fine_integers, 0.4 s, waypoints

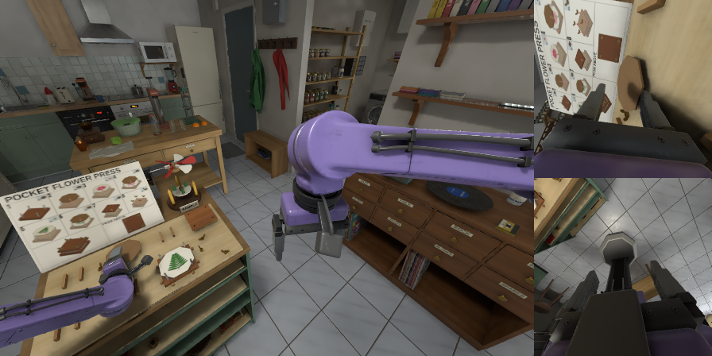R 340 -114 1227, 0 0 -100, 0 -100 0, 94. L 594 460 913, 82 45 -34, -30 -16 -94, 61. Camera 138 -12 1537, 81 -11 -57, -14 -99 0
33982,-11391,122690,-31413,-17,-18,9400,59361,45976,91327,-17076,10129,-7079,6084

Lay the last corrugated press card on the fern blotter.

33938,-11364,122697,-31412,58,-11,9400,59628,46135,91394,-17068,10144,-7088,0
